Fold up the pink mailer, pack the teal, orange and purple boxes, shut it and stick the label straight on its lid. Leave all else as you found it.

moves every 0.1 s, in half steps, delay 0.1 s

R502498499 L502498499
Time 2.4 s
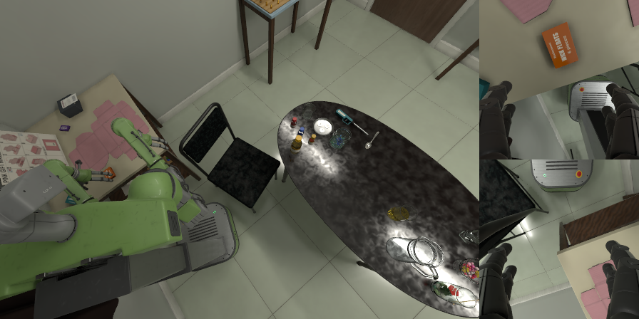C569 R351735357500600500404500471126t518426647i518574647m482574647r482426647e398700303 L267748318500600500596500530126t518574647i518426647m482426647r482574647e314709262

R502494499 L502494499
R502484499e500486500 L501484497e500486500
R501472497e500474500 L501472497e500474500
R501458497e500462500 L501458497e500462500
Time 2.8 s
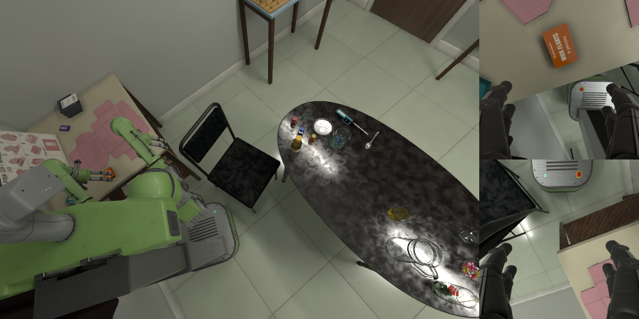C569 R351733357500600500404500470126t518426647i518574647m482574647r482426647e398699303 L267746318500600500596500529126t518574647i518426647m482426647r482574647e314708262

R503448497e500452500 L502448499e499452503
R504448499e500450500 L502448499e500450500
R502452499e500452500 L502450499e500452500
R502452499e499454503 L501452497e500454500
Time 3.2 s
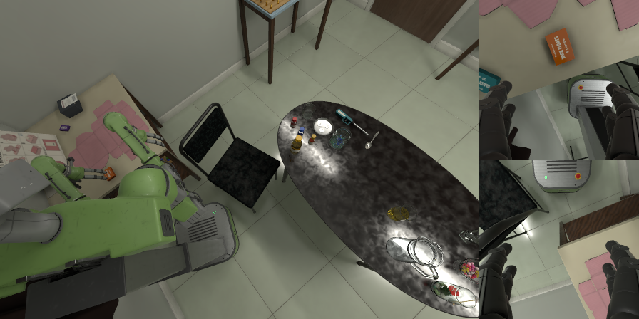C569 R351723357500600500404500470126t518426647i518574647m482574647r482426647e398689303 L267736318500600500596500529126t518574647i518426647m482426647r482574647e314698262

R502452499e498454501 L502452499e500454500
R502452499e500454500 L502452499e500454500
R501452497e500454500 L504452499e500454500
R501454497e500456500 L501452497e500454500
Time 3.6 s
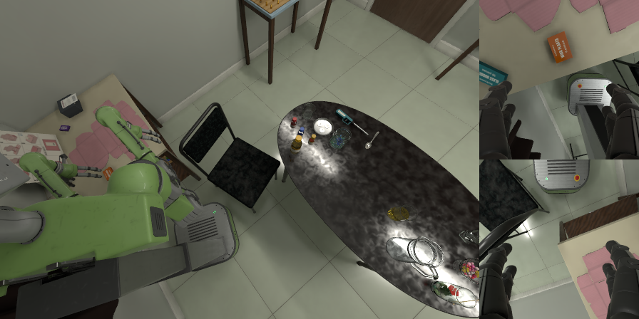C569 R351713357500600500404500470126t518426647i518574647m482574647r482426647e398679303 L267726318500600500596500529126t518574647i518426647m482426647r482574647e314689262

R501454497e500456500 L501454497e500456500
R502454499e500456500 L501456497e500456500
R502456499e500458500 L502458499e500458500
R504466499e500466500 L502466499e502464499
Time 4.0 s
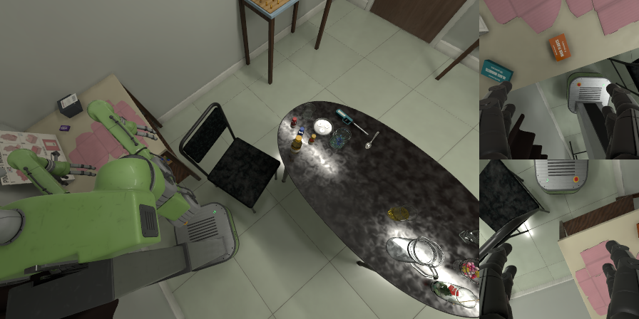C569 R351703357500600500404500470126t518426647i518574647m482574647r482426647e398670303 L267716318500600500596500529126t518574647i518426647m482426647r482574647e314679262

R503482497e502480499 L504480499e502478499
Le500492500
R501498497 L501496497
hold
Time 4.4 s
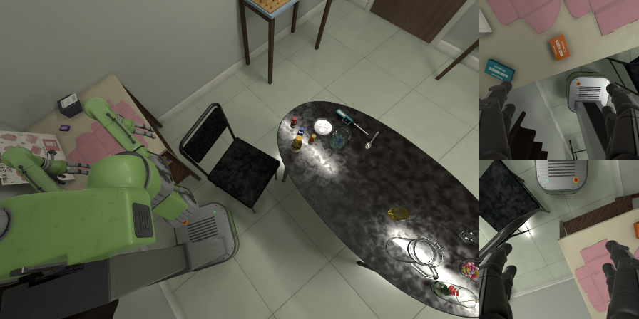C569 R351700357500600500404500471126t518426647i518574647m482574647r482426647e398665303 L267713318500600500596500529126t518574647i518426647m482426647r482574647e315674262

hold
hold
R502498499 B499499500
B494497502
L504498499 B487493504
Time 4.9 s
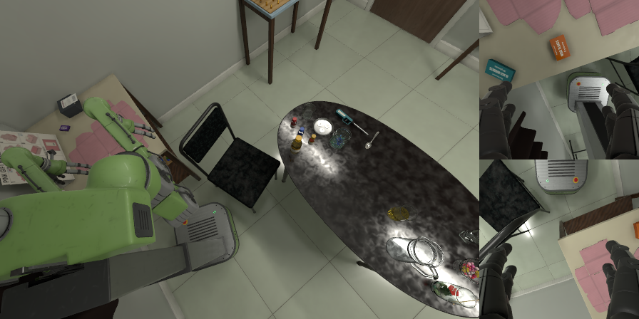C569 R351700357500600500404500471126t518426647i518574647m482574647r482426647e398665303 L267713318500600500596500529126t518574647i518426647m482426647r482574647e315674262

B478489507
B471484509
B464481511
B458477513
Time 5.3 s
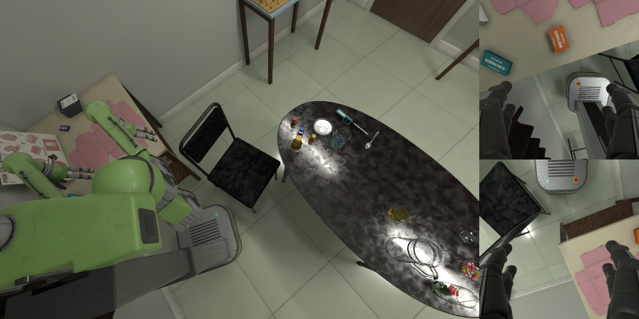C569 R355700351500600500405500469126t518426647i518574647m482574647r482426647e404665296 L272713310500600500595500531126t518574647i518426647m482426647r482574647e321674254

B452474515
B447471516
B443470517
B440468518
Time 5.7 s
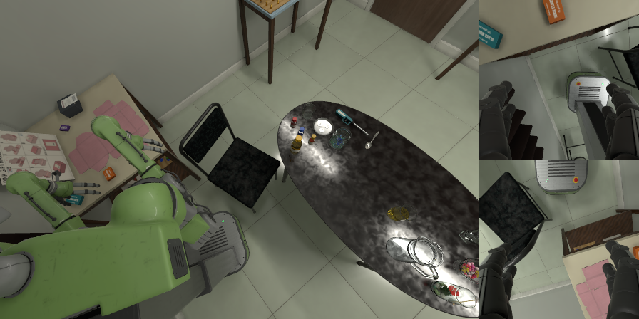C569 R367700334500600500406500465126t518426647i518574647m482574647r482426647e418665282 L285713290500600500594500535126t518574647i518426647m482426647r482574647e337674237

B438466519
B436464520
B436465520
B435465520
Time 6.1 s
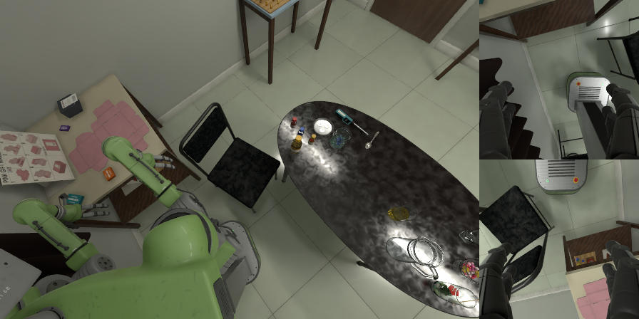C569 R383700313500600500408500460126t518426647i518574647m482574647r482426647e437665264 L304713264500600500592500540126t518574647i518426647m482426647r482574647e358674214

B436466520
B439467519
B443468518
B447471516
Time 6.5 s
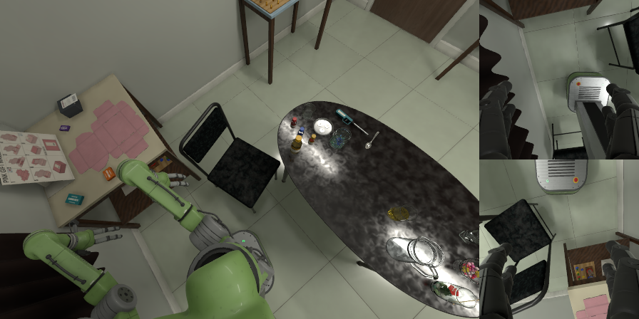C569 R401700292500600500411500455126t518426647i518574647m482574647r482426647e457665247 L325713239500600500589500545126t518574647i518426647m482426647r482574647e381674192

B451473515
B456477513
B462480512
B469484510
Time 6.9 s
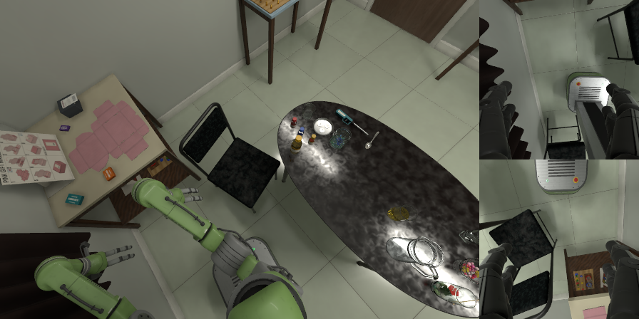C569 R417700277500600500413500451126t518426647i518574647m482574647r482426647e474665234 L343713220500600500587500549126t518574647i518426647m482426647r482574647e401674176

B476487507
B484491505
B492496502
R497502503
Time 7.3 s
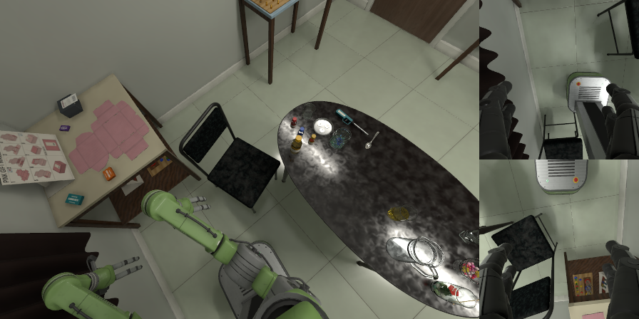C569 R425700269500600500414500449126t518426647i518574647m482574647r482426647e483665228 L353713211500600500586500551126t518574647i518426647m482426647r482574647e411674168

hold
hold
hold
hold
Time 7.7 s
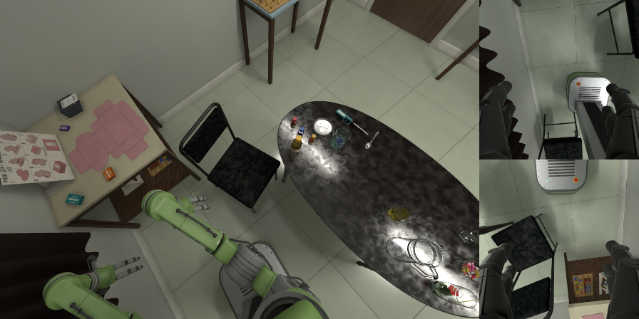C569 R424700269500600500414500449126t518426647i518574647m482574647r482426647e483665227 L352713211500600500586500551126t518574647i518426647m482426647r482574647e412674168

hold
hold
hold
hold
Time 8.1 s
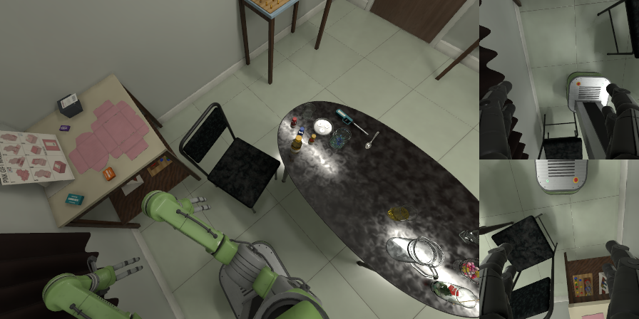C569 R425700269500600500414500449126t518426647i518574647m482574647r482426647e483665227 L353713211500600500586500551126t518574647i518426647m482426647r482574647e412674168

B500499500
B496494501
B490485503
B483473506
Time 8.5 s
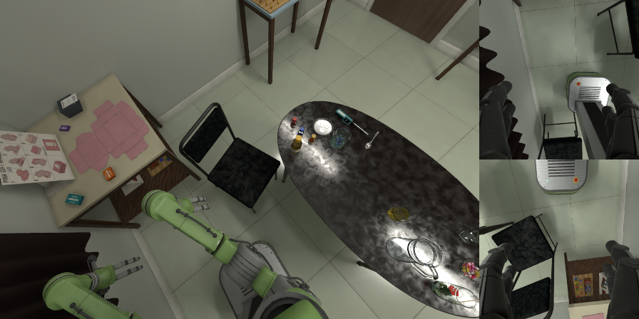C569 R424700269500600500414500449126t518426647i518574647m482574647r482426647e484665227 L352713211500600500586500551126t518574647i518426647m482426647r482574647e413674168

B478463508
B473455509
B469449510
B466444511
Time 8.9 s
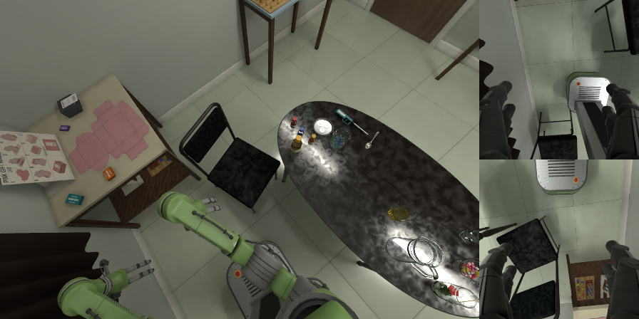C569 R439700267500600500415500447126t518426647i518574647m482574647r482426647e500665227 L368713208500600500585500553126t518574647i518426647m482426647r482574647e430674166

B465443512
B466443512
B467446512
B470450511
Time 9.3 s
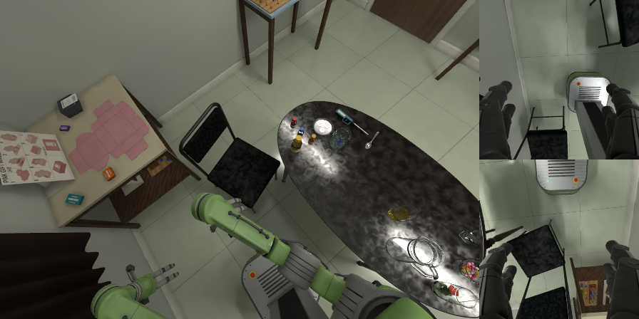C569 R464700266500600500417500444126t518426647i518574647m482574647r482426647e525665228 L395713204500600500583500556126t518574647i518426647m482426647r482574647e456674165

B474456509
B479464507
B484474505
B490485503
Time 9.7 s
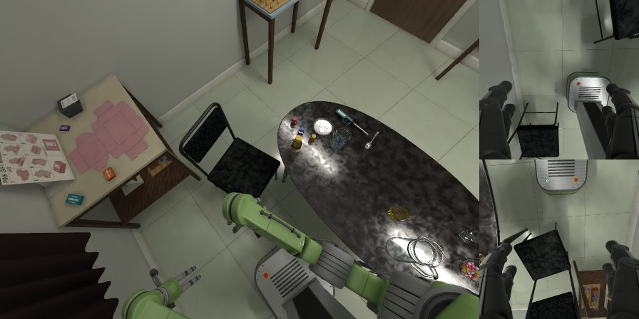C569 R484700266500600500419500442126t518426647i518574647m482574647r482426647e545665230 L417712202500600500581500558126t518574647i518426647m482426647r482574647e478674164

B495495501
B491499501
B479497502
B465494503
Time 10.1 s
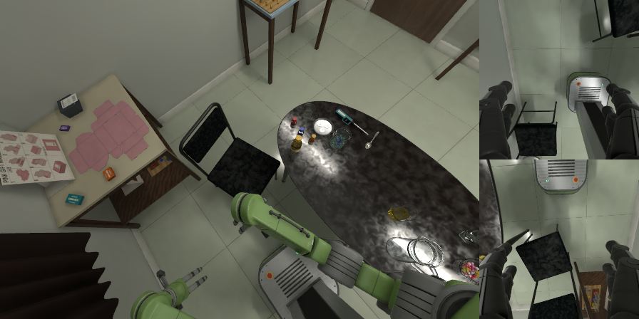C569 R488700265500600500419500441126t518426647i518574647m482574647r482426647e550665229 L421713201500600500581500559126t518574647i518426647m482426647r482574647e484674163

B454492504
B445490504
B438488505
B435488505
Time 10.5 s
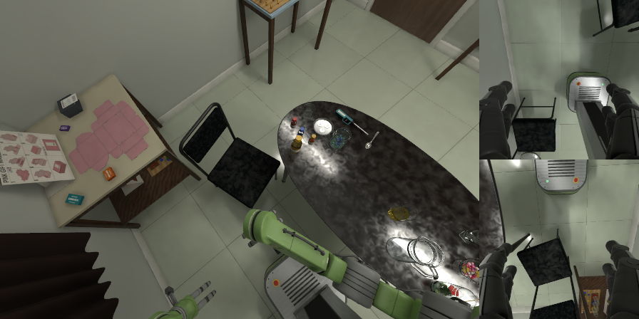C569 R499700252500600500420500440126t518426647i518574647m482574647r482426647e563665216 L433713187500600500580500559126t518574647i518426647m482426647r482574647e497674149

B435489506
B438490505
B442490505
B449491504
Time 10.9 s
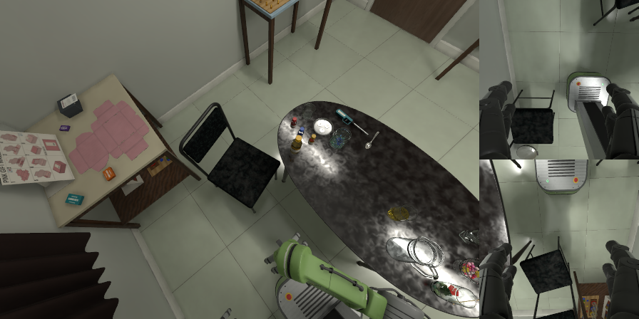C569 R518700232500600500421500439126t518426647i518574647m482574647r482426647e581665198 L453713166500600500579500561126t518574647i518426647m482426647r482574647e516674130

B459493504
B470495502
B483497501
hold
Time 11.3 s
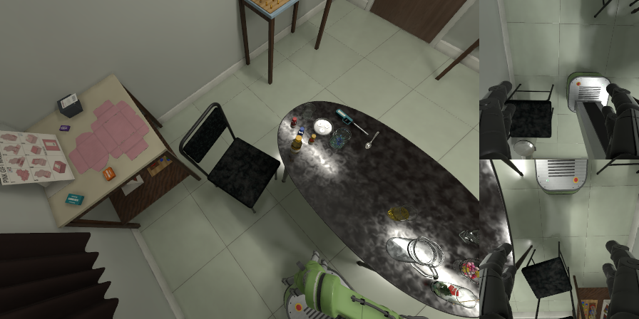C569 R531699218500600500421500438126t518426647i518574647m482574647r482426647e594665185 L467712151500600500579500562126t518574647i518426647m482426647r482574647e530674117

hold
hold
hold
hold
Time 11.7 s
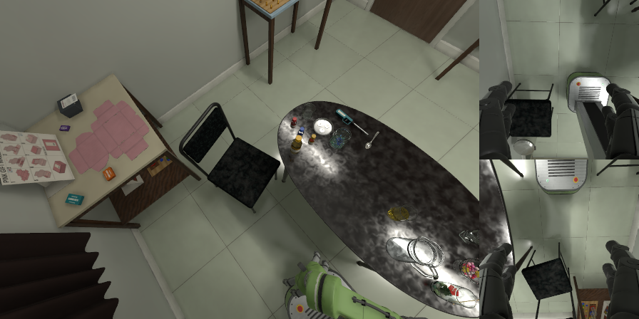C569 R531700218500600500421500438126t518426647i518574647m482574647r482426647e595665184 L466713152500600500579500562126t518574647i518426647m482426647r482574647e531674116

hold
hold
hold
hold
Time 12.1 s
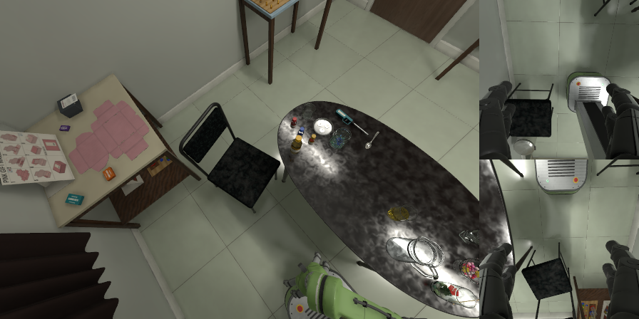C569 R532700217500600500421500438126t518426647i518574647m482574647r482426647e595665184 L467713151500600500579500562126t518574647i518426647m482426647r482574647e531674116

hold
hold
B496500500
B488500500
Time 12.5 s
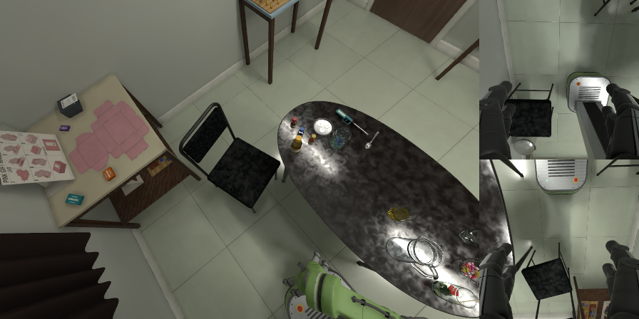C569 R531700218500600500421500438126t518426647i518574647m482574647r482426647e595665184 L467713152500600500579500562126t518574647i518426647m482426647r482574647e531674116

B477499500
B467499500
B458499500
B451499500
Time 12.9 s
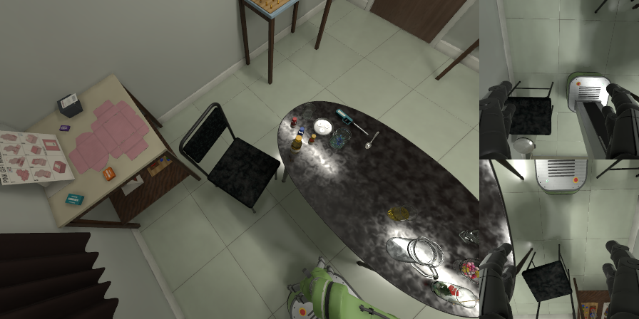C569 R536700212500600500421500438126t518426647i518574647m482574647r482426647e601665177 L472713146500600500579500562126t518574647i518426647m482426647r482574647e537674109

B444498500
B439498500
B434498499
B431498499
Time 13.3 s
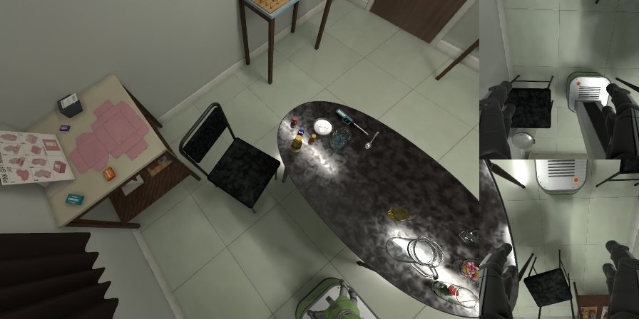C569 R551700194500600500421500438126t518426647i518574647m482574647r482426647e615665160 L487713128500600500579500562126t518574647i518426647m482426647r482574647e551674092

B428498500
B428498500
B429498500
B432498500
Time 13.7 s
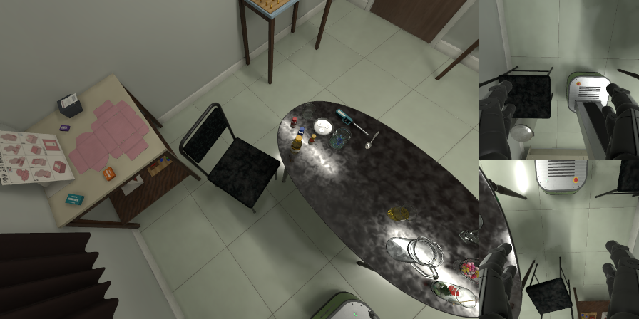C569 R570700171500600500421500439126t518426647i518574647m482574647r482426647e634665137 L506713105500600500579500561126t518574647i518426647m482426647r482574647e570674069

B435498500
B440498500
B447498500
B454498500
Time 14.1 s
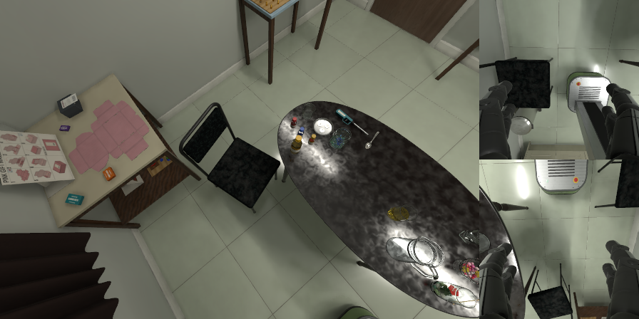C569 R588700150500600500421500439126t518426647i518574647m482574647r482426647e651665117 L523713084500600500579500561126t518574647i518426647m482426647r482574647e587674049

B462499500
B471499500
B481500500
B490500500
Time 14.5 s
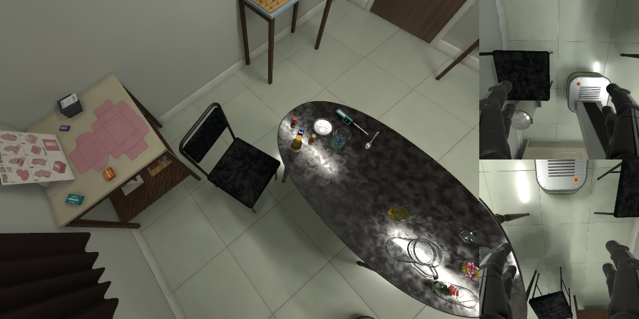C569 R598700138500600500421500439126t518426647i518574647m482574647r482426647e662665104 L534713072500600500579500561126t518574647i518426647m482426647r482574647e598674036

B495496500
B493487499
B487475499
B480464500
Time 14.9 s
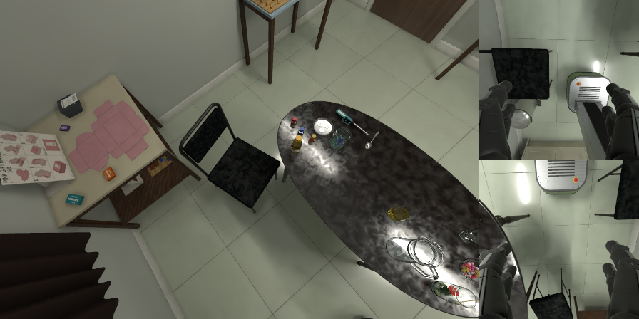C569 R600700135500600500421500439126t518426647i518574647m482574647r482426647e666665102 L536713069500600500579500561126t518574647i518426647m482426647r482574647e602674034

B475454500
B471447500
B469444500
B468443500
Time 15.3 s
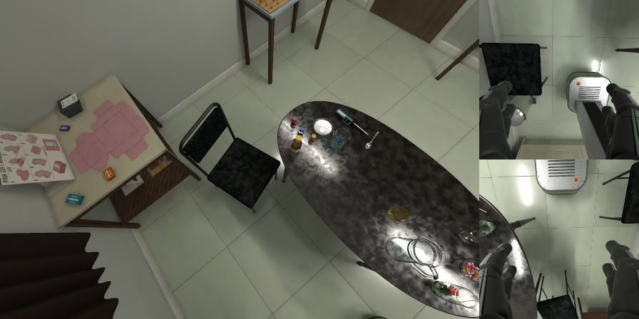C569 R623700139500600500421500439126t518426647i518574647m482574647r482426647e686665105 L558713073500600500579500561126t518574647i518426647m482426647r482574647e622674037

B469444499
B471448499
B475455500
B480464500
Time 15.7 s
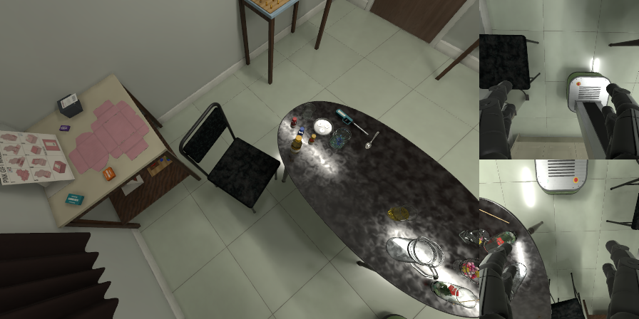C569 R649700144500600500421500439126t518426647i518574647m482574647r482426647e712665110 L584713078500600500579500561126t518574647i518426647m482426647r482574647e648674042

B486474500
B492485500
hold
hold
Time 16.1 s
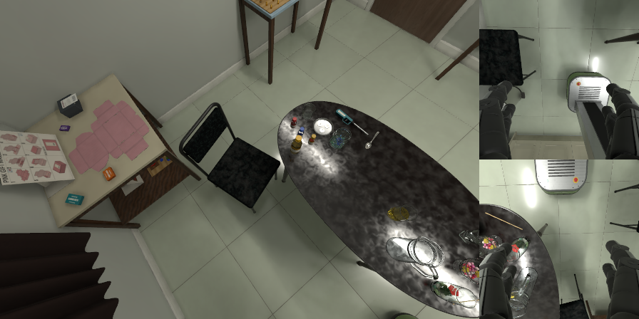C569 R663700146499600500421499439126t518426647i518574647m482574647r482426647e725665112 L599712080499600500579501561126t518574647i518426647m482426647r482574647e661674044

hold
hold
hold
hold
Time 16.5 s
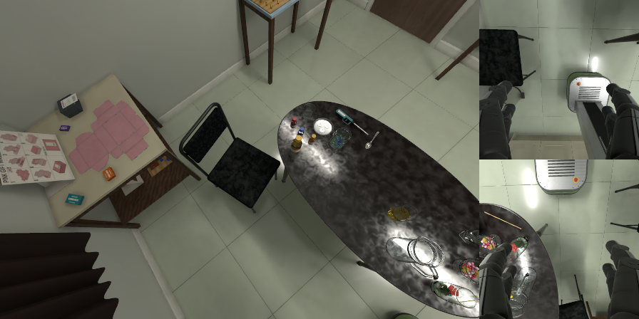C569 R661700146501600500421500439126t518426647i518574647m482574647r482426647e725665112 L596713079501600500579500561126t518574647i518426647m482426647r482574647e661674044

hold
hold
hold
hold
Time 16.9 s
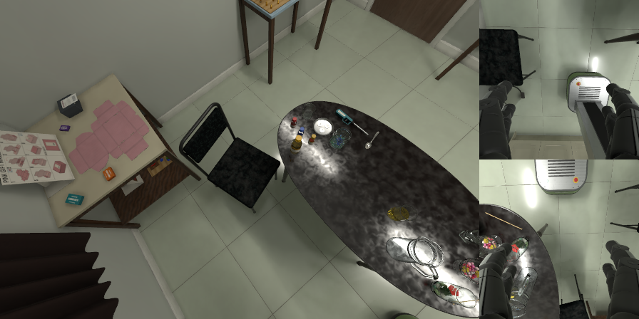C569 R662700146500600500421500439126t518426647i518574647m482574647r482426647e725665112 L598713079500600500579500561126t518574647i518426647m482426647r482574647e661674044

hold
B500497500
B500491500
B500484500
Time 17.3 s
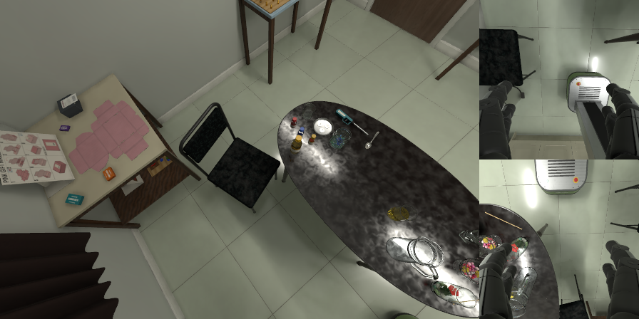C569 R662700146500600500421500439126t518426647i518574647m482574647r482426647e726665112 L597713080500600500579500561126t518574647i518426647m482426647r482574647e662674044

B500478500
B500471500
B500465500
B500460500
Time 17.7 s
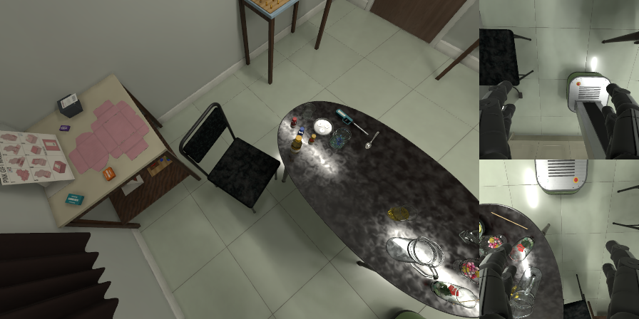C569 R669700151500600500421500439126t518426647i518574647m482574647r482426647e733665117 L604713085500600500579500561126t518574647i518426647m482426647r482574647e669674049

B500455500
B500449500
B500445500
B500441500
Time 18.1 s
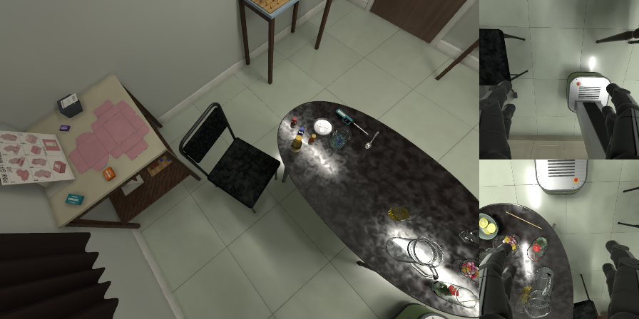C569 R683700162500600500421500439126t518426647i518574647m482574647r482426647e747665128 L619713096500600500579500561126t518574647i518426647m482426647r482574647e683674061

B500437500
B500434500
B500432500
B500430500
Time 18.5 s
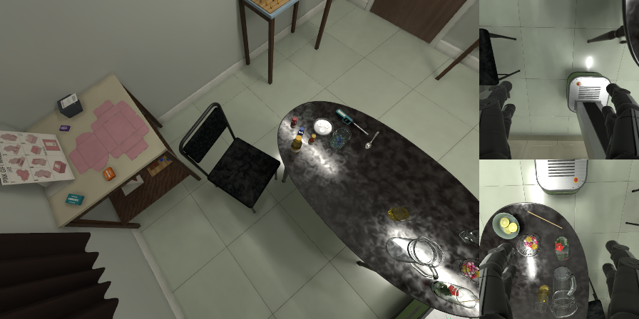C569 R701700176500600500421500439126t518426647i518574647m482574647r482426647e768665144 L636713110500600500579500561126t518574647i518426647m482426647r482574647e704674077

B500429500
B500429500
B501428500
B501428500
